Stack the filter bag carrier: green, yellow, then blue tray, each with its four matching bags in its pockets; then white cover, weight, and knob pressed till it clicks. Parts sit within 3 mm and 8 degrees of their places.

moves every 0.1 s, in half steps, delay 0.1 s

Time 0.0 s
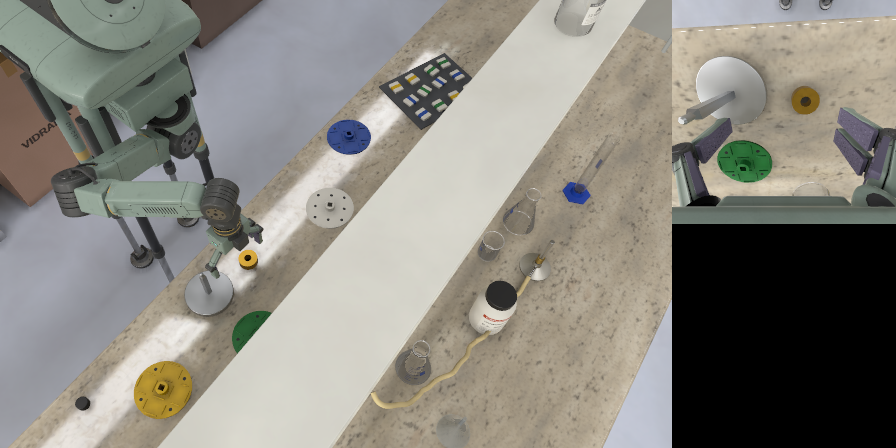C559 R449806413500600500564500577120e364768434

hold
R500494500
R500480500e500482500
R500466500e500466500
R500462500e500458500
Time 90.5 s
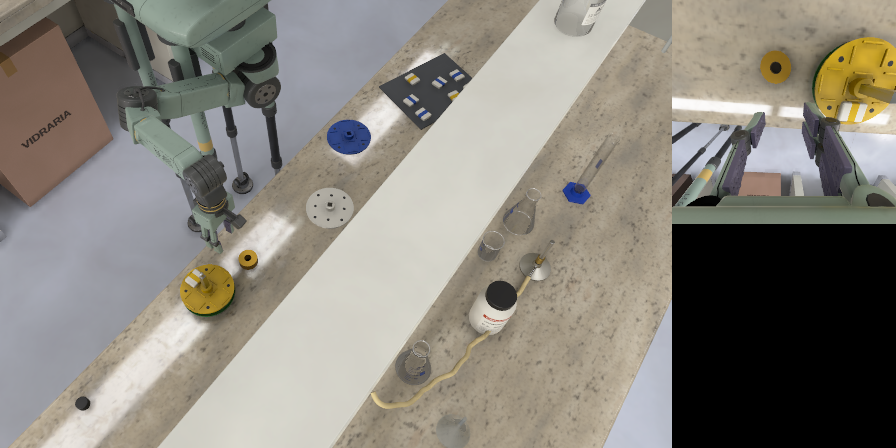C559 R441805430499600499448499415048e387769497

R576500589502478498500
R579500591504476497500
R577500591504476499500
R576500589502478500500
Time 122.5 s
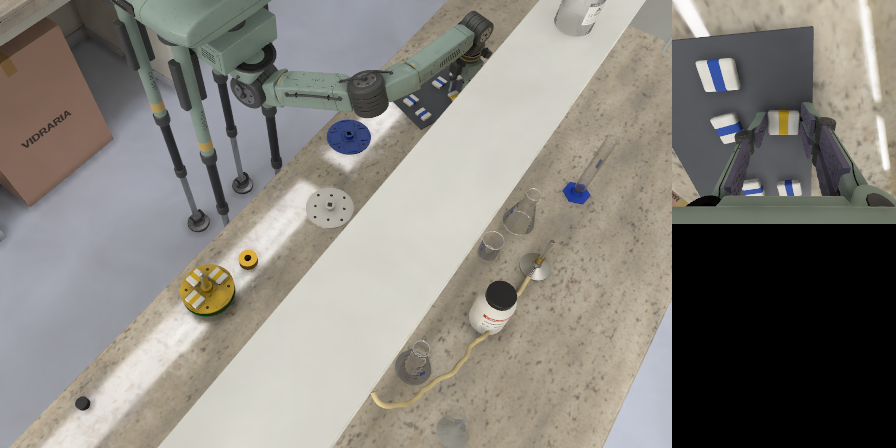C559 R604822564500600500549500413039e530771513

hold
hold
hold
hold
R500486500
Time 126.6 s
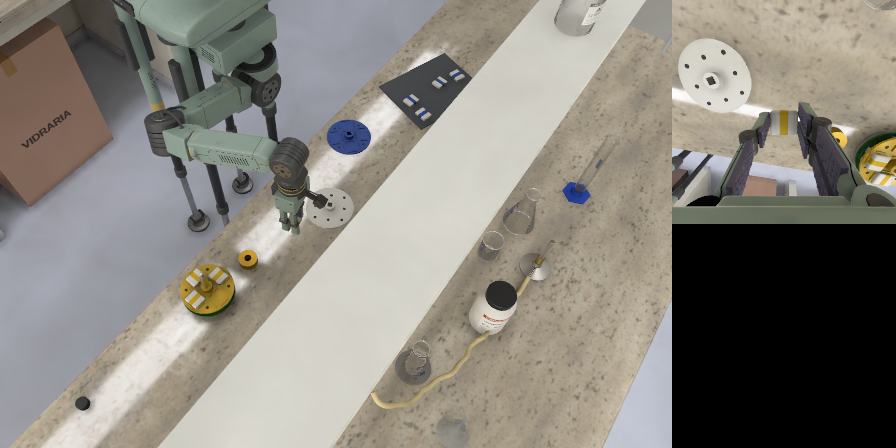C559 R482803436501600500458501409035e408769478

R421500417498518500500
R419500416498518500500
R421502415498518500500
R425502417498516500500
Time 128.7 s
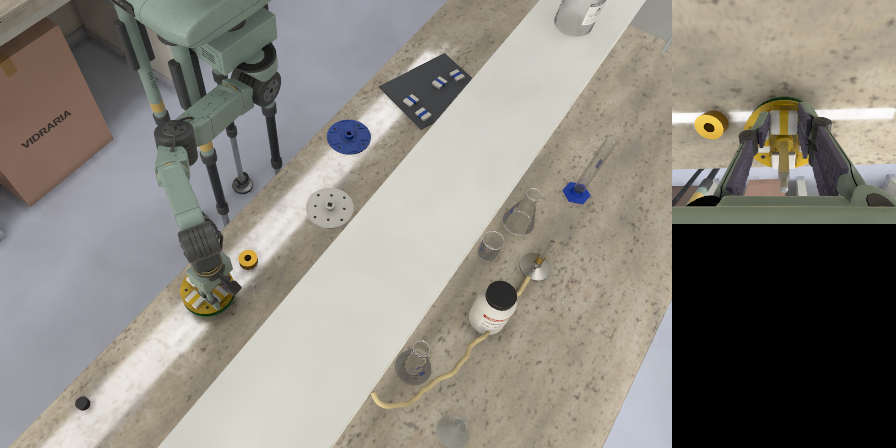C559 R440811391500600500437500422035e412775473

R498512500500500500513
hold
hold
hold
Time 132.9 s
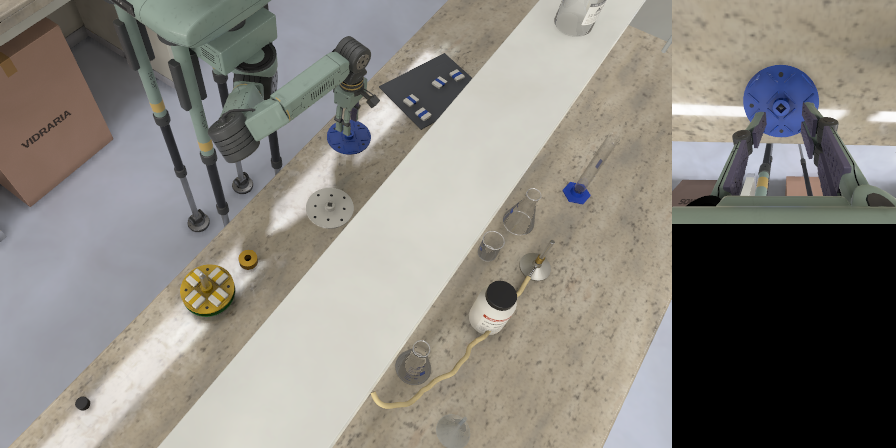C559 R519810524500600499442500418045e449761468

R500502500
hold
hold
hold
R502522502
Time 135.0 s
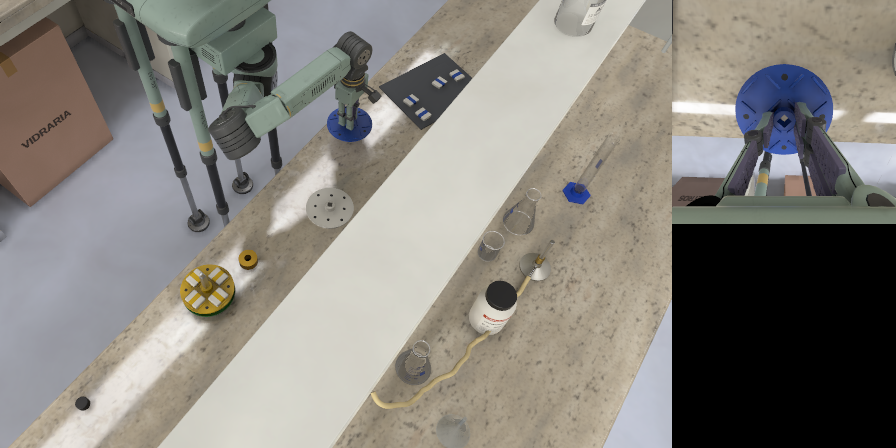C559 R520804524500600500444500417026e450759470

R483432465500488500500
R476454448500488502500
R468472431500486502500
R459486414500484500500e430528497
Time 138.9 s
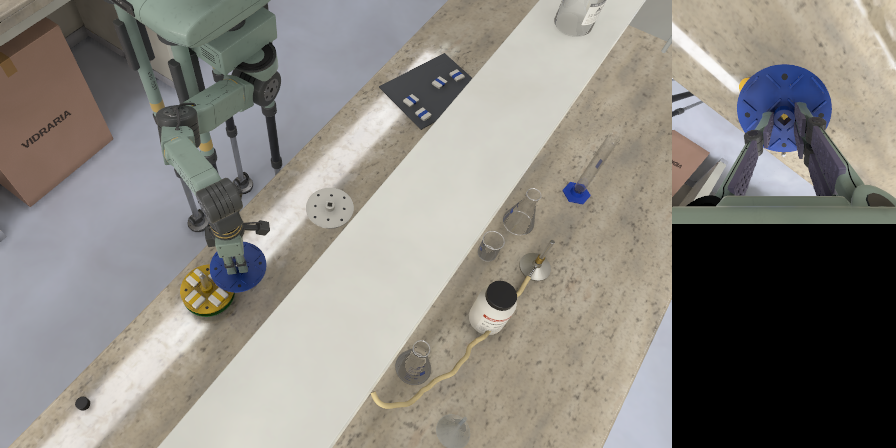C559 R450788401500600500515500401026e416763476

R416500488
R427502490
R448506492
R469512496
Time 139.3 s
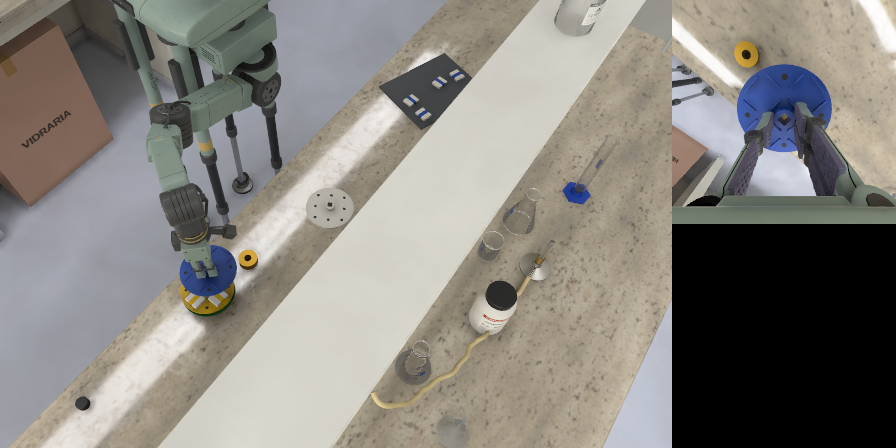C559 R434789399501600500515500401026e411764478

R483518497
R492522500
R498524500
R500524500
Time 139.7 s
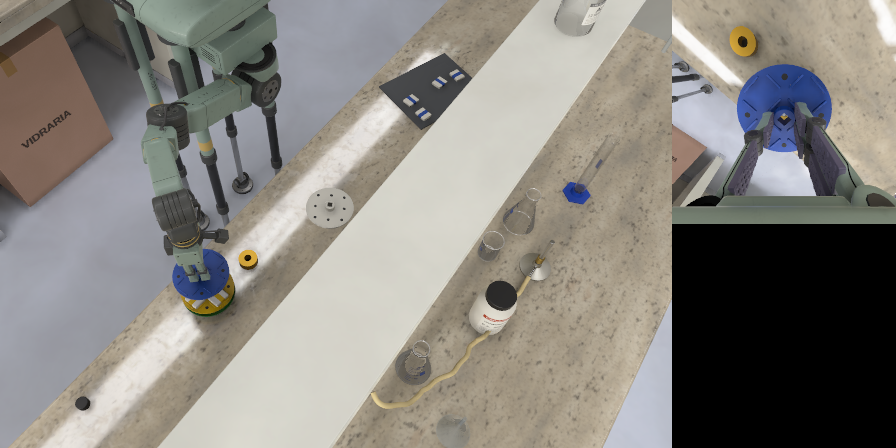C559 R431793399500600500515500401026e409765479

R500526500
R500540500
R500554500
R500554500
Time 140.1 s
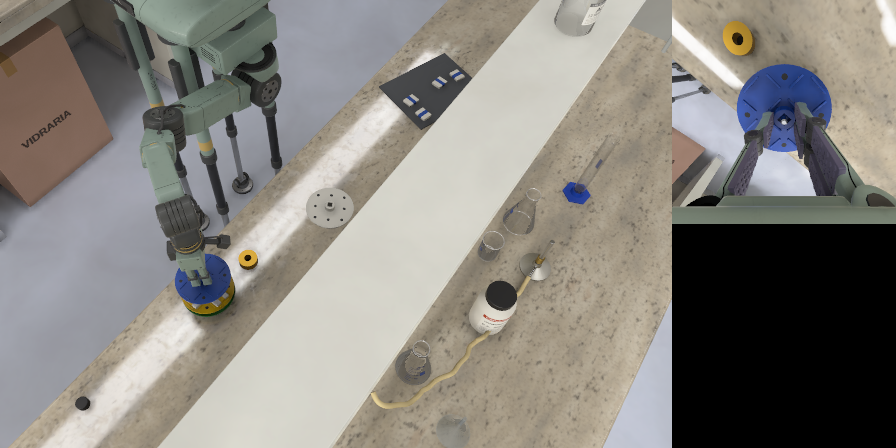C559 R431800399500600500515500401026e406769479

R500544500
R498524500
R498514500500500500522
R500506500
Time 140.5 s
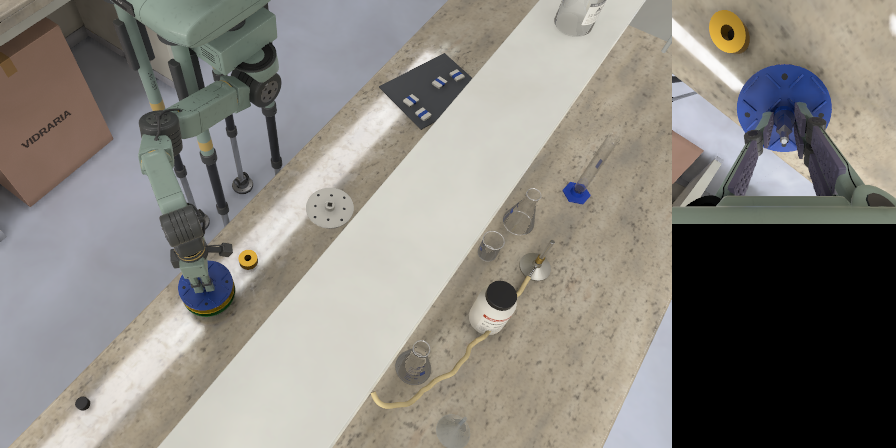C559 R431807399500600500515500401026e402773480

hold
hold
hold
hold
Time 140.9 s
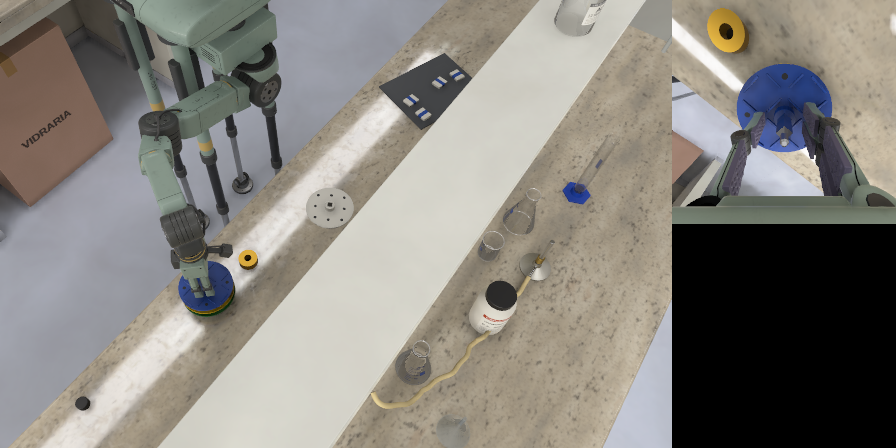C559 R431808399500600500515500401049e402774480

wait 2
R500484500
R500464500
R502438502
R505422505
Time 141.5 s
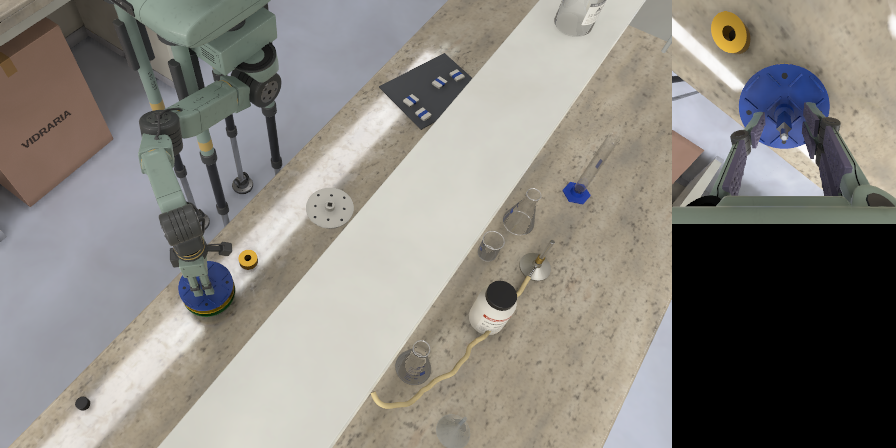C559 R431805399500600500516500401049e403772480

R518428519
R533444534
R551472555500498500500
R567488571500496500500
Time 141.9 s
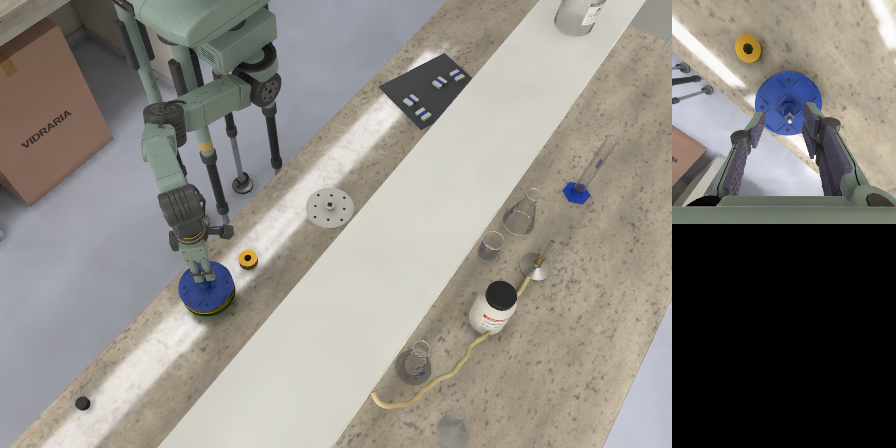C559 R434791402500600500515500401049e406765481

R575500581500496500500
R582500586502496500500
R584500588502494500500
R584500588502494500500
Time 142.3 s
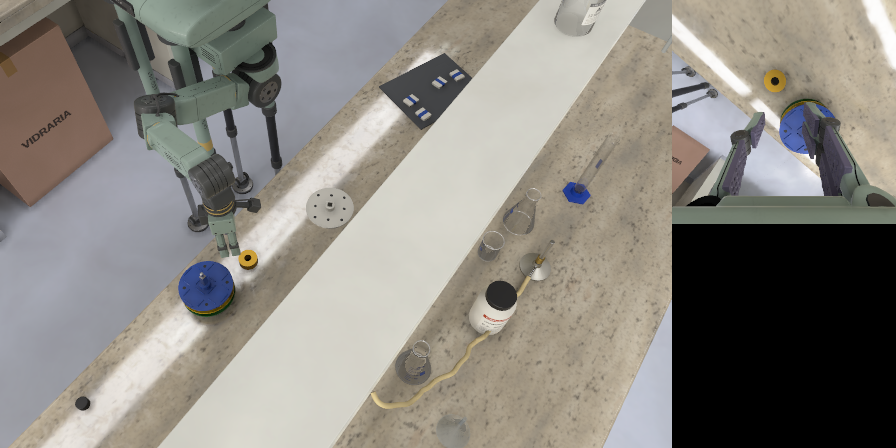C559 R449789418499600499518499402049e400763486

R582502588502494498500
R582502588504494497500e504502497
R582500586502494498500e512502490
R584500586502492500500e519500484
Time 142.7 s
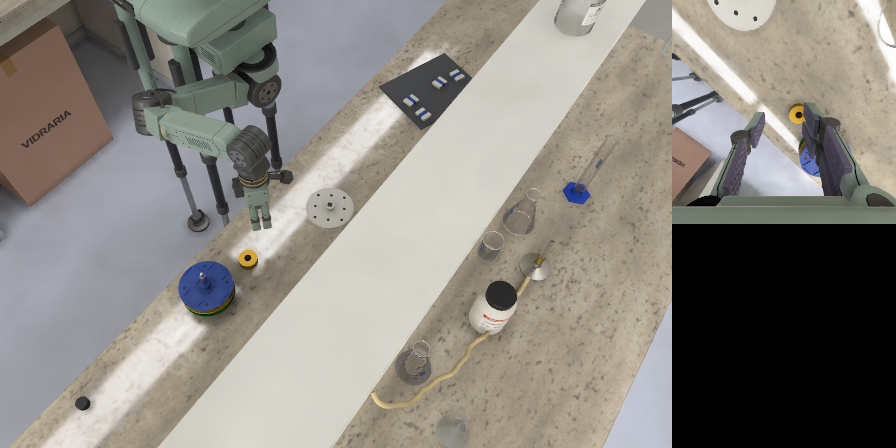C559 R466789436500600499522499403049e400762487

R584500588502492500500e526500479
R584502590502494500500e532500476
R584502586502494498500e539500472
R584500588502494498500
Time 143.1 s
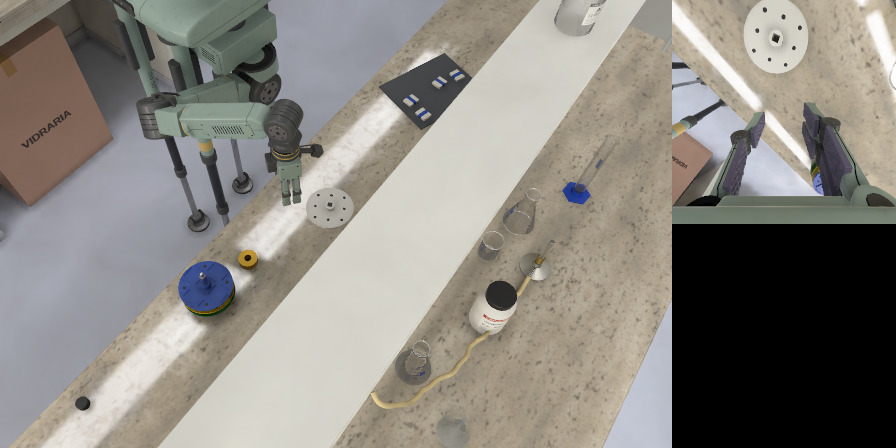C559 R482789454499600499527499404048e404762484

R584500588502494500500e554492471
R584500588502494500500e562488472
R584502588502492500500e567480477
R582500586502492498500
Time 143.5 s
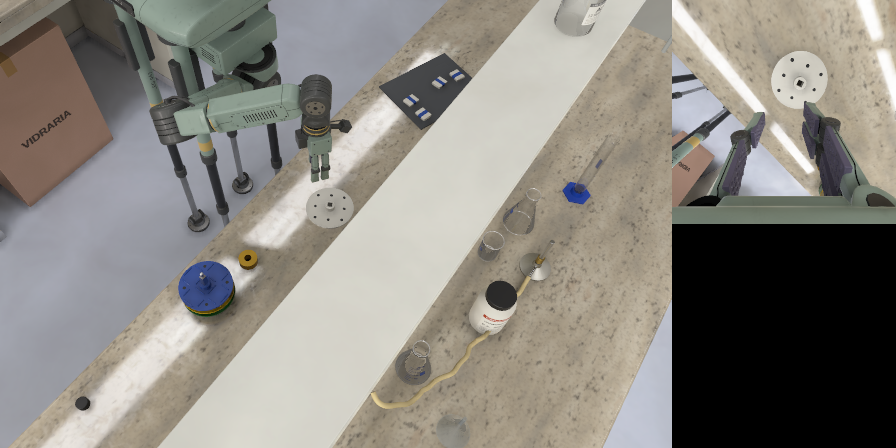C559 R499789471499600499531500405048e415760478

R584500588502494498500
R584500586502494498500e584480482
R582500586502494500500e595492478
R584500588502494500500e609504475
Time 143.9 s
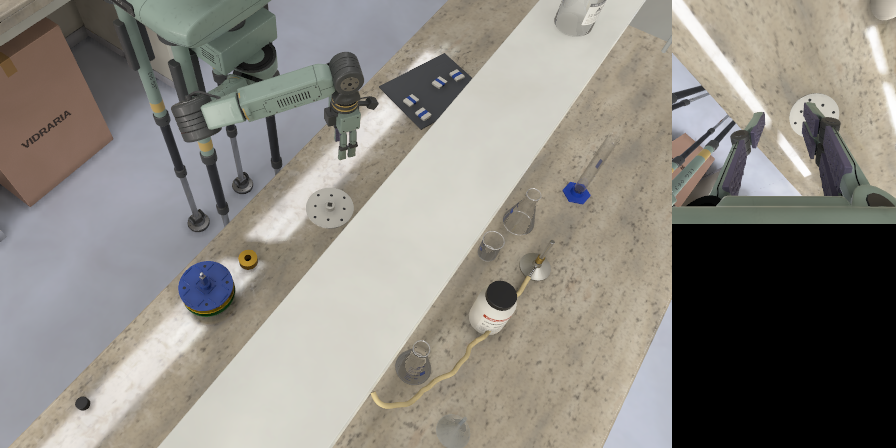C559 R516789489499600500536500407049e430754476

R582500586500494498500e611504483
R582500586500492498500e618510488
R582500588e622508499
R584502586502494500500e616500512
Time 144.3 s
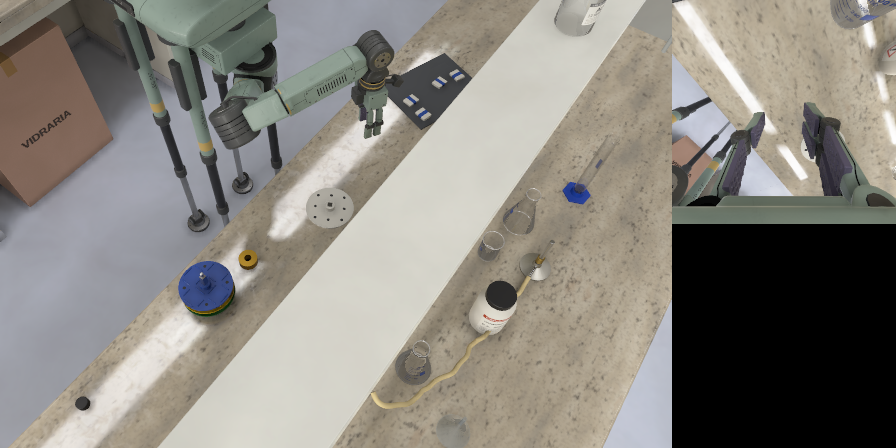C559 R532789507499600499540500408049e454754472

R584500586502494498500e619508518
R579500585502492498500e613506527
R579500585500494498500e606496541
R581500584500494498500e599490550
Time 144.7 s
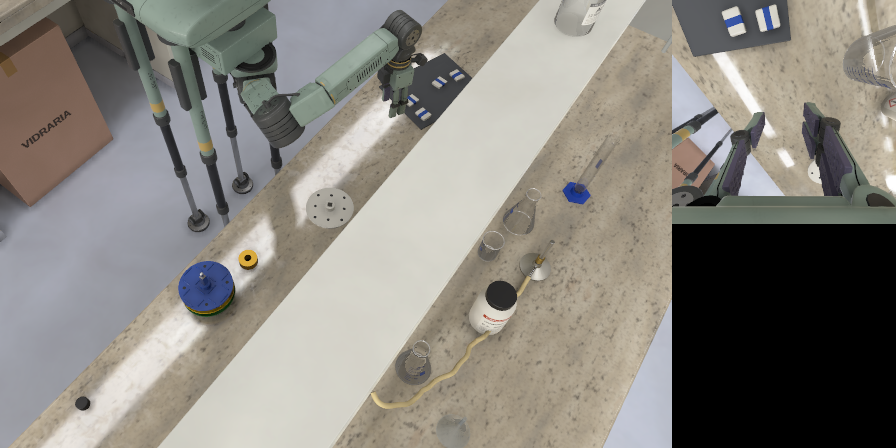C559 R549789525499600500544500410049e479755476

R582500588500494498500e610510552
R581500584502492498500e605516557
R584502586502492500500e597510569
R581500584500494498500e584498578
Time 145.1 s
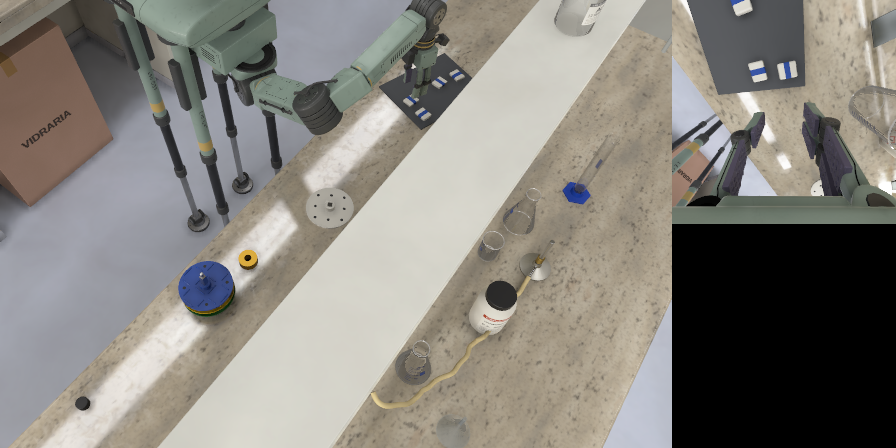C559 R566789543499600500548500412049e501756487

R582500588500494498500
R582502586500494498500
R581506582502494498500
R578512579502494498500
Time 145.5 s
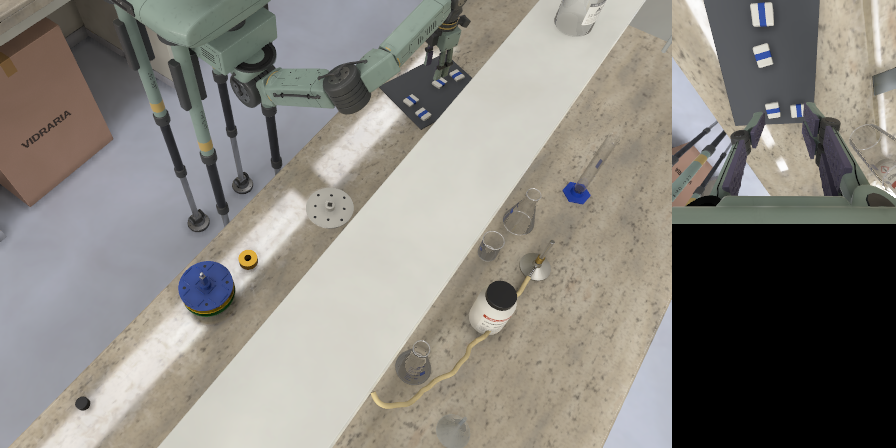C559 R582790560499600500552500415049e518756505

R570518570
R563526563500496498500
R553534553
R547542546
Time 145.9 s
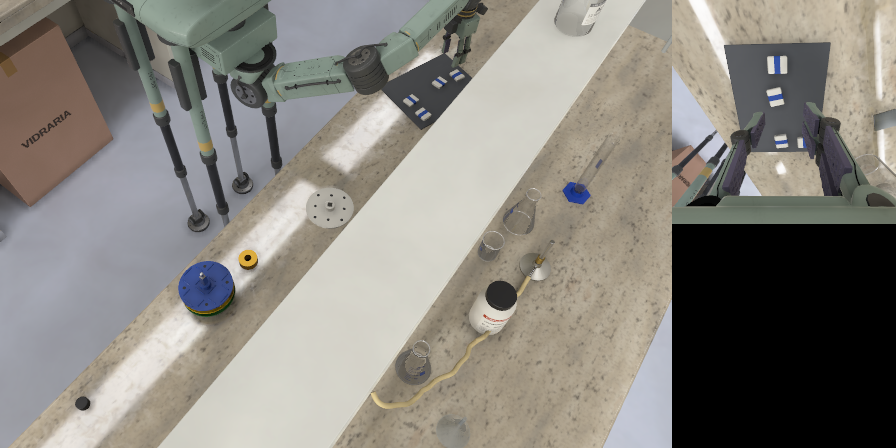C559 R597793576499600500555501416049e529759523

R539550535
R532558530500498498500
R522560518
R514558511
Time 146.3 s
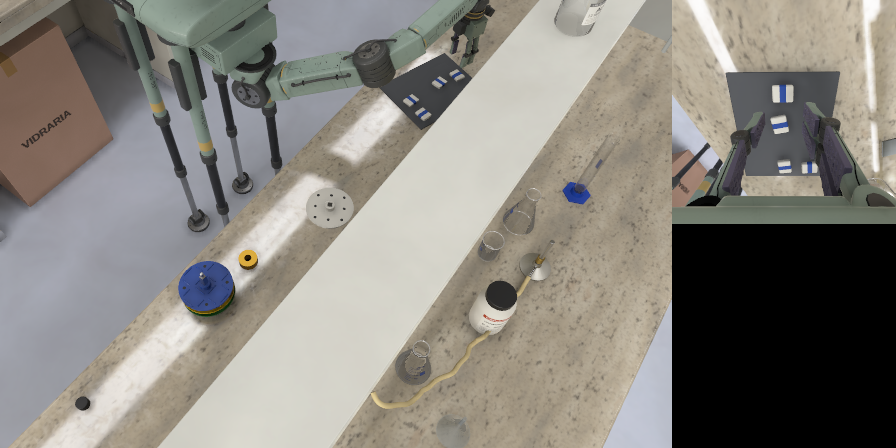C559 R605803584499600500556500417049e535765533

R507544505
R502526502
R500512500
R500506498
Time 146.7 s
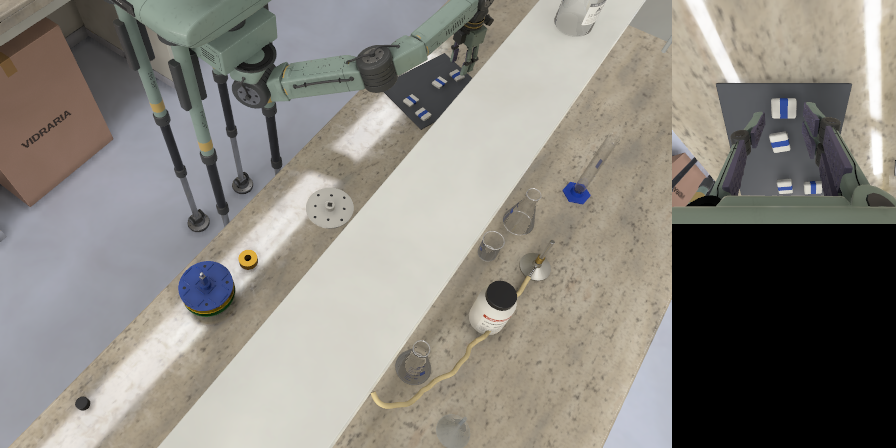C559 R607812586499600500556500417049e536769533

hold
hold
hold
R500516500
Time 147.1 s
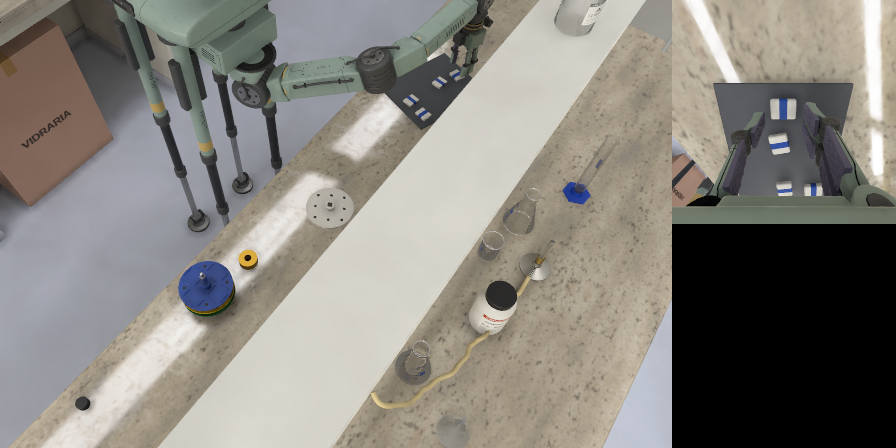C559 R607813586500600500556500417049e536769532

R500530500
R500540500
R500532500
R500524500
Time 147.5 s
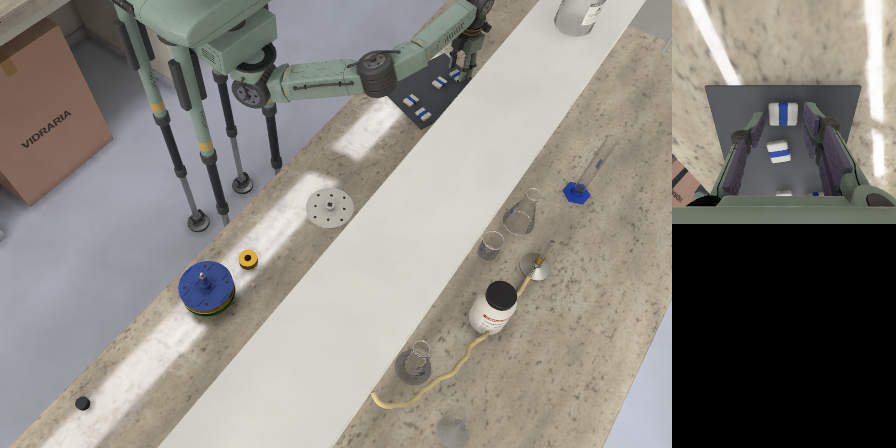C559 R607819586500600500556500417049e537771531

R500514500502498500485
R500508500
hold
hold
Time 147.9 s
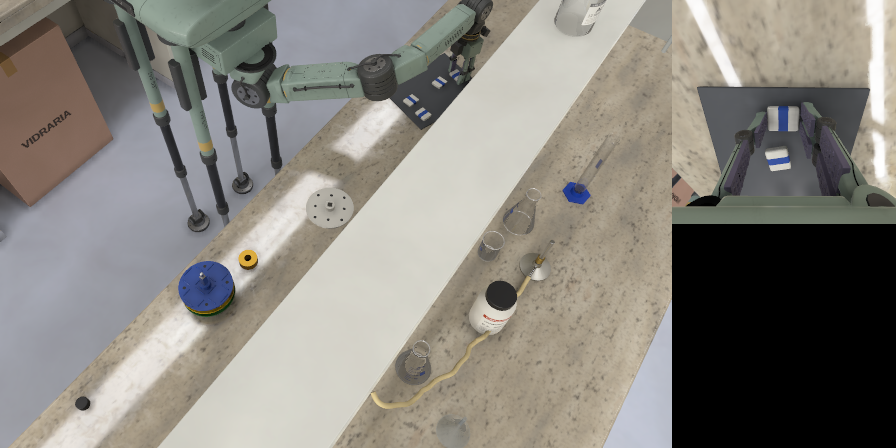C559 R607822586500600500557501418040e537773530

hold
hold
hold
R500486500
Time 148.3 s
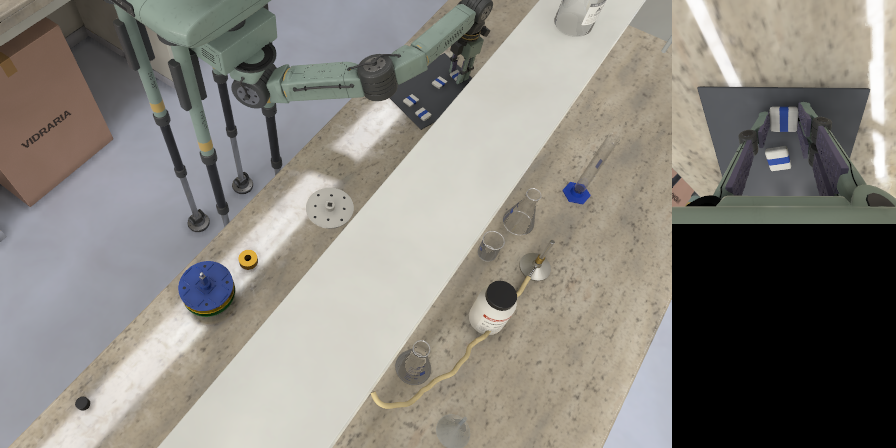C559 R607822586500600500557501418035e537773530

R500468500
R495448497
R490440492
R482440481
